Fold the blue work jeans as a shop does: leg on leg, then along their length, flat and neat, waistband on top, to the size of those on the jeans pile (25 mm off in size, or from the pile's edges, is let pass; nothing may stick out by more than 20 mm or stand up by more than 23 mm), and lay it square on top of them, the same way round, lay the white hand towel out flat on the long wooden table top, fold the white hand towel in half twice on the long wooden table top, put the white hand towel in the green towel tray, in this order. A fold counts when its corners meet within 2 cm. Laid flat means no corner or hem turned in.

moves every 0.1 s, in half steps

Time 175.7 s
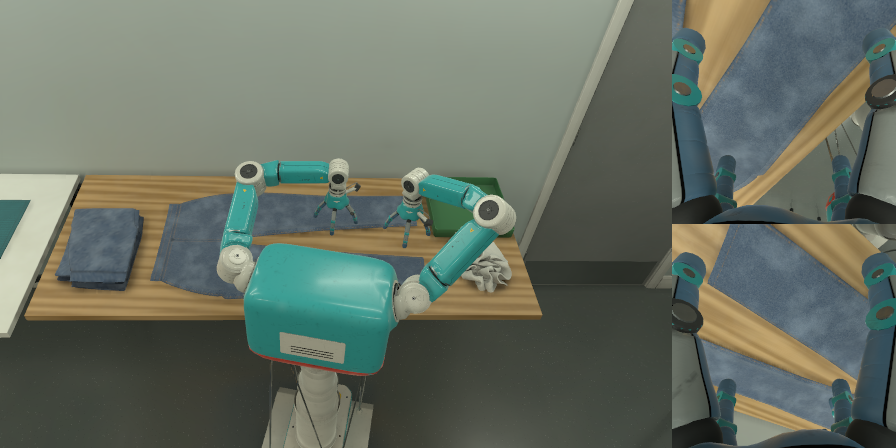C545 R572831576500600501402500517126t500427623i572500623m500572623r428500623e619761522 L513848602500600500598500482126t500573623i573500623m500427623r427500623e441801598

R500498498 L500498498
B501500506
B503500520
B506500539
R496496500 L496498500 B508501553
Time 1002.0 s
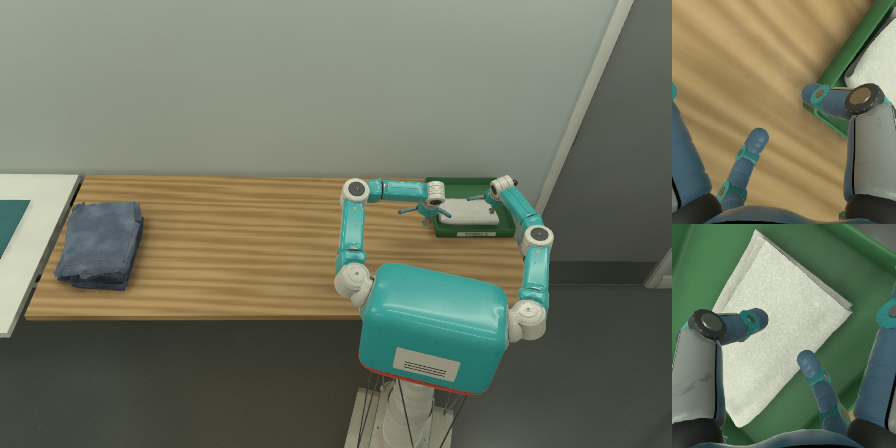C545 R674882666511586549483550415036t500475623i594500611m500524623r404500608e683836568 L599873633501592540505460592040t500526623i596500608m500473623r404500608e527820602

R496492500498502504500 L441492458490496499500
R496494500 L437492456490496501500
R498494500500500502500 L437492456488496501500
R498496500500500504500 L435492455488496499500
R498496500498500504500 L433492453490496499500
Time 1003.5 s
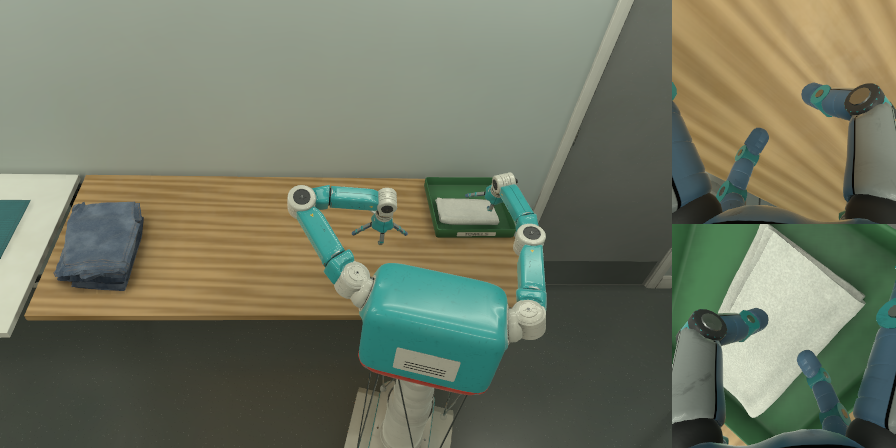C545 R673881667505588547478547414036t500475623i594500611m500524623r404500608e677837570 L555871603499598518497482598040t500526623i596500608m500473623r404500608e483816588

hold
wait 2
L500498498
hold
L502500498
hold
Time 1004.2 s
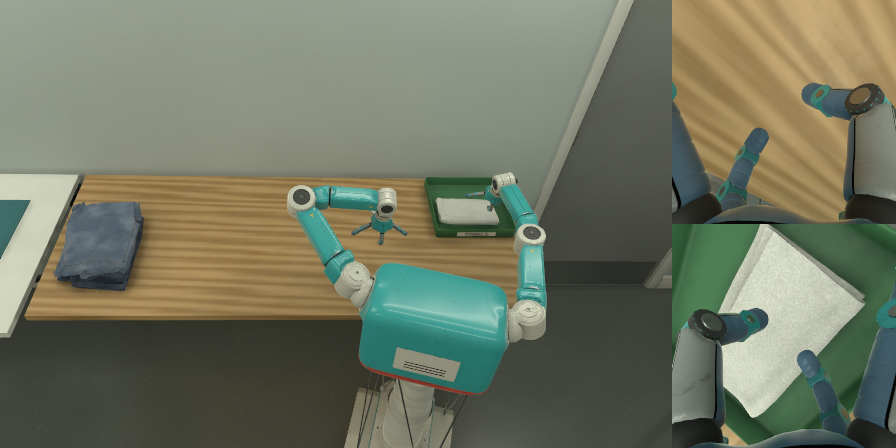C545 R673881667505588547478547414036t500475623i594500611m500524623r404500608e677837570 L555871603499598517497483598040t500526623i596500608m500473623r404500608e483816588

L500498498
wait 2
R502496498
B500500501
L498496498 B500500502
R502498498 B500500503
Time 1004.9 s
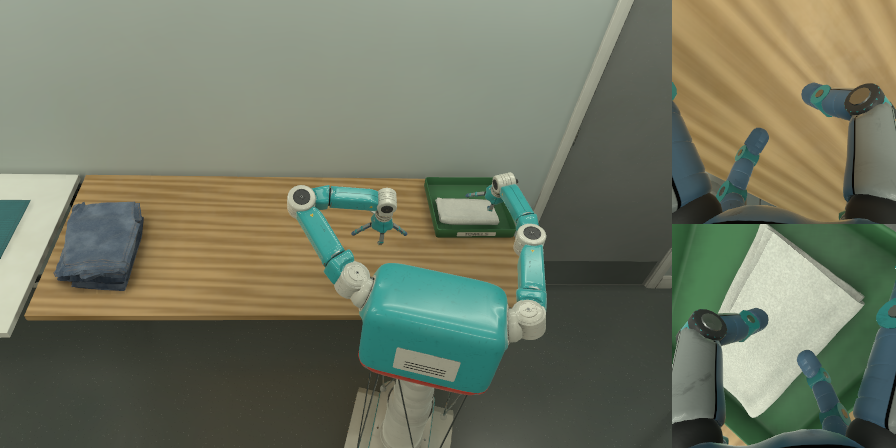C545 R673881667505588547478547414036t500475623i594500611m500524623r404500608e677837570 L554871603499598517496483598040t500526623i596500608m500473623r404500608e483816588

L496498496 B500500505
R504496498500502500500 L494498497500498500500 B499500506
R506494495 L493496495 B499500507
R507494493 L495496494 B499501508
R511498493500502500500 L496498498 B500501509
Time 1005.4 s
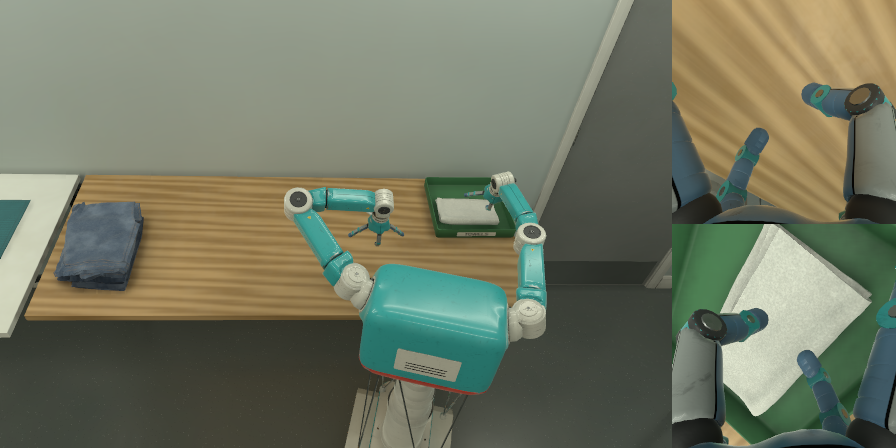C545 R671881668504588547479547414036t500475623i594500611m500524623r404500608e678837571 L551871602498598517494483598040t500526623i596500608m500473623r404500608e481816585

R515500492 L496498498 B500501509
R515498490500502500500 B499502509
R519496488500504500500 L498496496500498500500 B499502510
R521496488500504500500 L496496496 B499502511
R521498492500504500500 L494498499 B498503512
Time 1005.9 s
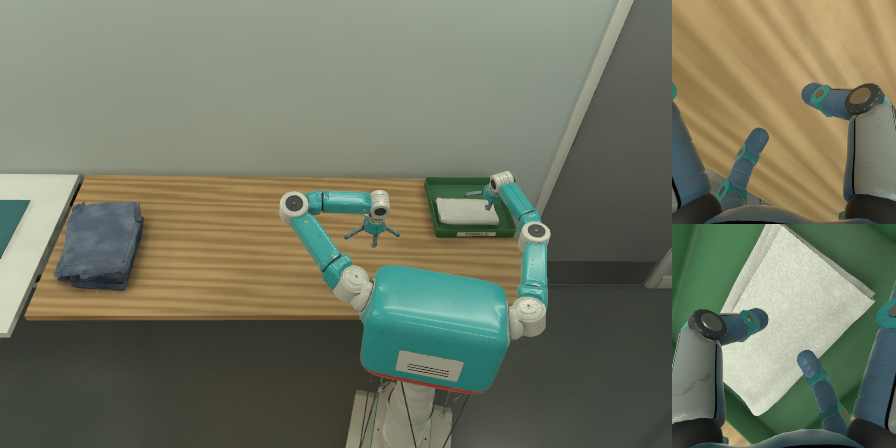C545 R670881669504588547480547414036t500475623i594500611m500524623r404500608e681836572 L547871600497599517489483598040t500526623i596500608m500473623r404500608e477816580

R521498490500504500500 B498503513
R523496488500504500500 L496496496 B499504514
R525498487500504500500 L494498497 B499504515
R527498487500506500500 L494498499500498500500 B498505515
R529496485500506500500 L496496496 B498506516
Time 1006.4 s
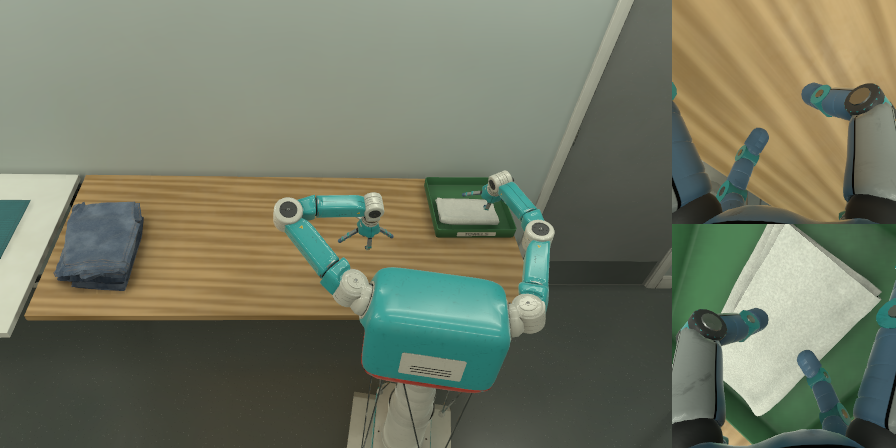C545 R669881669504588547480547414036t500475623i594500611m500524623r404500608e685836573 L542871597497599517484483597040t500526623i596500608m500473623r404500608e473817572

R531496485500506500500 L496496496 B498506517
R533498487500506500500 L494498499 B498507517
R535498484500506500500 L494498497 B497508519
R534496482500506500500 L494498497 B497508519
R536496482500506500500 L493498495500498500500 B497509521
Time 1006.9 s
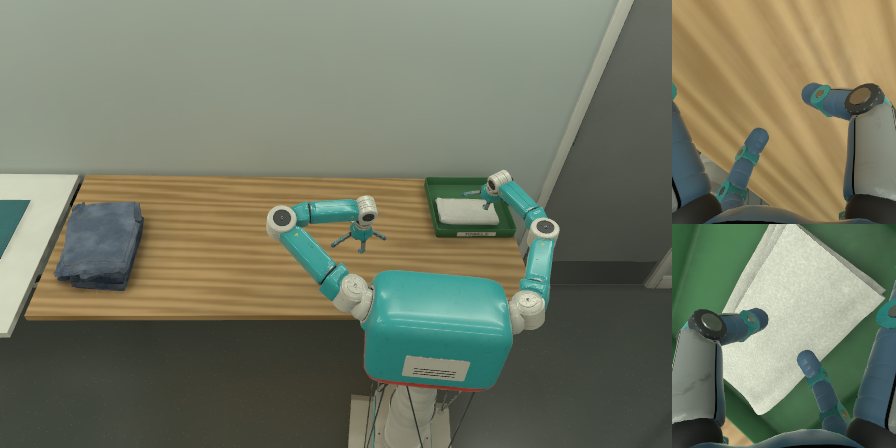C545 R668880670503588547481547414036t500475623i594500611m500524623r404500608e690835575 L534871592495598517477483596040t500526623i596500608m500473623r404500608e468817563

R537498484500506500500 L492498497 B497510521
R539498484500506500500 L494498497 B497511522
R540496482500508500500 L494496497 B497512523
R542496482500508500500 L494496497 B497512523
R542498480500508500500 L494498497 B497513524
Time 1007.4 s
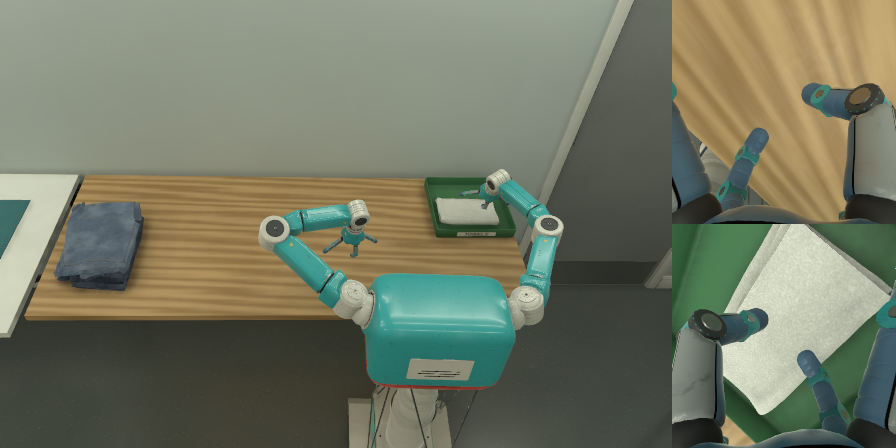C545 R667881670503588547481547414036t500475623i594500611m500524623r404500608e694834578 L526871586494599516470483594040t500526623i596500608m500473623r404500608e463817551

R544498479500508500500 L494498497 B496514525
R546496479500508500500 L494498497500498500500 B496515526
R546494479500508500500 L493496495 B497516528
R542496482500508500500 L491498495 B497517528
R548500479500508500500 B497518527
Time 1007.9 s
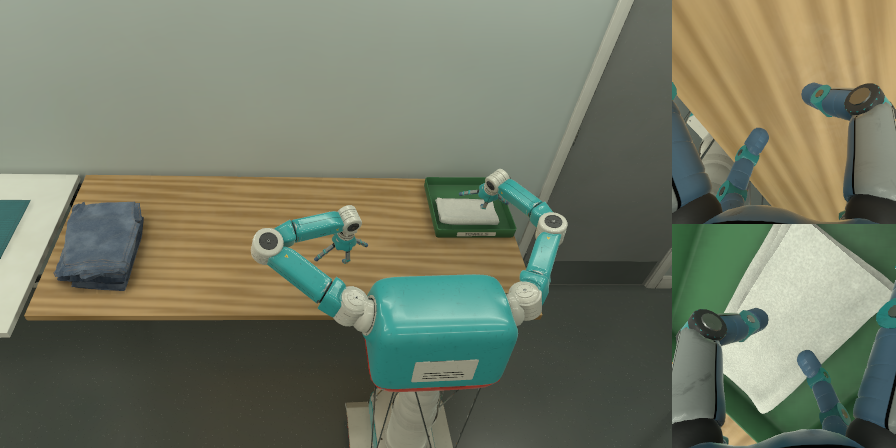C545 R666881671503588547482547414036t500475623i594500611m500524623r404500608e698833580 L519871579493599515461483591040t500526623i596500608m500473623r404500608e459817538

R552498475500510500500 L496496496 B497519529
R550496477500510500500 L493496495 B498520529
R550496479498508500500 L493498495500498500500 B498521531
R550498479498508500500 L494498497 B498522529
R558498476500510502500 B498523531
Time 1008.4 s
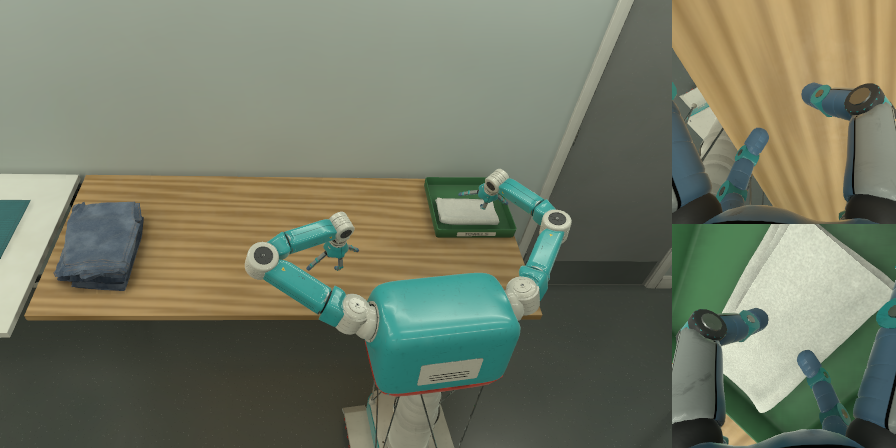C545 R666881670503588547482546413036t500475623i594500611m500524623r404500608e702832582 L511871570491599514452483586040t500526623i596500608m500473623r404500608e456817523

R554496474500510502500 L495496494 B499524532
R552496476500510500500e535488472 L493498495 B499525533
R550498479500510498500 L494498497 B499526532
R556496476500510500500 L496496496 B500526534
R554494474500508500500 L495494492 B501527535
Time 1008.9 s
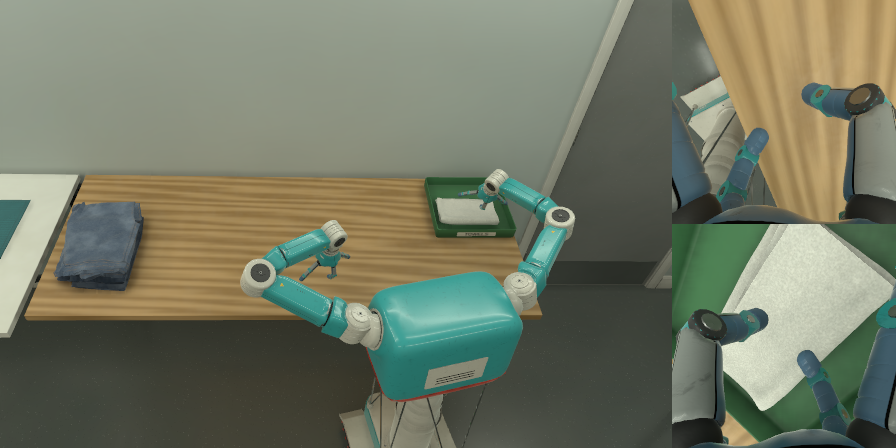C545 R665881670502588547482547413036t500475623i594500611m500524623r404500608e705830584 L504871559490599514444483581040t500526623i596500608m500473623r404500608e455817507

R554496476500510500500 L493498495500498500500 B501528533
R558498476500510500500 B501529533
R560498474500510500500 L500498498 B502530535
R556496474500510500500 L498498496 B502531533
R558498476500510500500 L494498501 B502532529
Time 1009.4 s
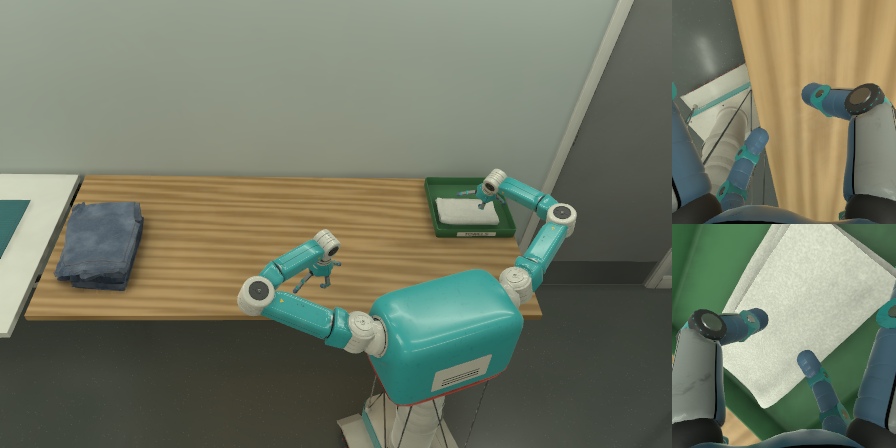C545 R664880670502588547483547413036t500475623i594500611m500524623r404500608e706828587 L499871550489599513437483576040t500526623i596500608m500473623r404500608e455817491

R568498473500512500500 L500496502500502500500 B502533530
R563496471500510500500 L500496498 B502534530
R562496473498510500500 B502535528
R560498474498510500500 L498498500 B502536529
R560498474500512500500 L498496498 B502536527
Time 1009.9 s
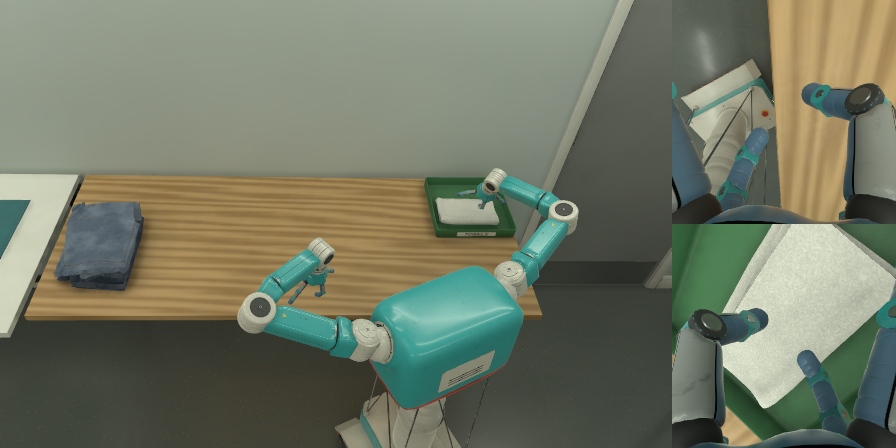C545 R664881670502588547483547413036t500475623i594500611m500524623r404500608e708826589 L493871539488599511429483569040t500526623i596500608m500473623r404500608e457818476

R562498473500512500500 L498498500500502500500 B501537525
R560496474500510500500 B501538526
R556496474500508500500 L500496496 B501539530
R542498480500508500500 L493496493500498502500 B501540529
R550498481500510500500 L496500498 B501540526
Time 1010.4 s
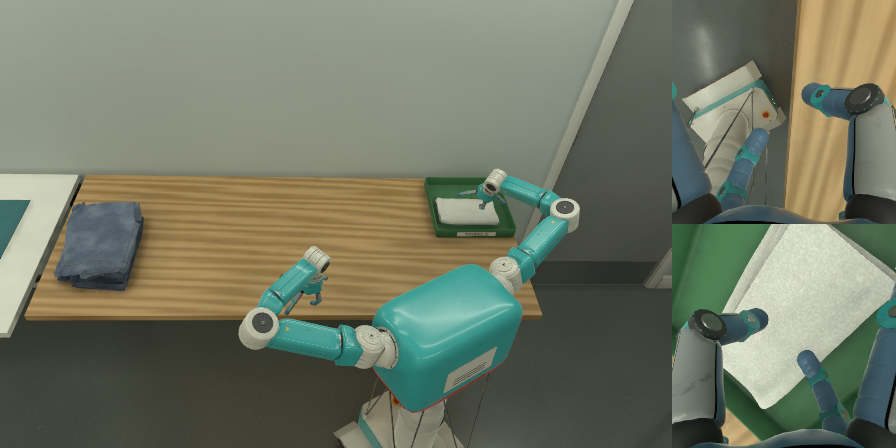C545 R664881670502588547482547413036t500475623i594500611m500524623r404500608e709824589 L490871530486599510424483563040t500526623i596500608m500473623r404500608e460818464

R558498476500510500500 L500498500500500500500 B501541526
R556496474500510500500 B501542524
R554496476500510500500 L498498500500502500500 B501543523
R552498476500508500500 B501543524
R552498478500508500500 L498496498 B501544522
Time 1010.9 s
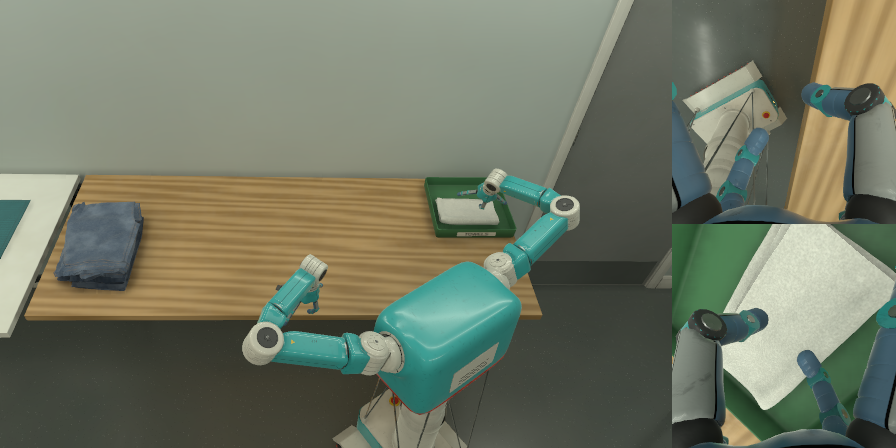C545 R665881671502588547482547414036t500475623i594500611m500524623r404500608e708821589 L487871521486599509419483557040t500526623i596500608m500473623r404500608e464818452

R552498476500508500500 L498496500 B500545520
R552496476500508500500 L500498500502502500500 B500546519
R548496477500508500500 L502498498 B500546524
R533498485498506500500 L497498494500498500500 B500547523
R537498486498508500500 L496498498500500500500 B500547519
